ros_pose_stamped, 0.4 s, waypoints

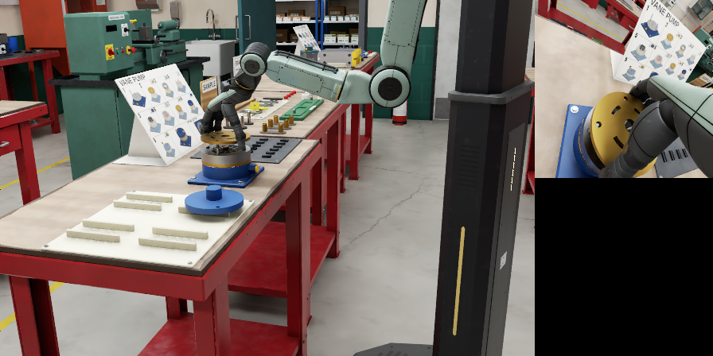R 547 173 104, 0 -1 -100, 99 -17 0, 115, tips 19 -16 145, 27 135 142, 6 133 146, -16 130 144. Base. Camera -507 1352 490, 58 -76 -30, -80 -60 -2
pose: {position: {x: 0.5474, y: 0.1725, z: 0.1041}, orientation: {x: 0.765, y: 0.644, z: -0.002, w: 0.004}}
gripper: {position: 0.1152}
thumb: {thumb_x: 0.0189, thumb_y: -0.0160, thumb_z: 0.1448}
index: {index_x: 0.0275, index_y: 0.1350, index_z: 0.1422}
middle: {middle_x: 0.0057, middle_y: 0.1332, middle_z: 0.1459}
ring: {ring_x: -0.0161, ring_y: 0.1299, ring_z: 0.1438}
base: {forward: 0.0000, left: 0.0000, turn_left: 0.000}

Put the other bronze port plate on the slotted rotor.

pose: {position: {x: 0.5464, y: 0.1720, z: 0.1014}, orientation: {x: 0.765, y: 0.644, z: -0.002, w: 0.005}}
thumb: {thumb_x: 0.0170, thumb_y: 0.0090, thumb_z: 0.1488}
index: {index_x: 0.0260, index_y: 0.1217, index_z: 0.1463}
middle: {middle_x: 0.0059, middle_y: 0.1207, middle_z: 0.1479}
ring: {ring_x: -0.0149, ring_y: 0.1230, ring_z: 0.1457}
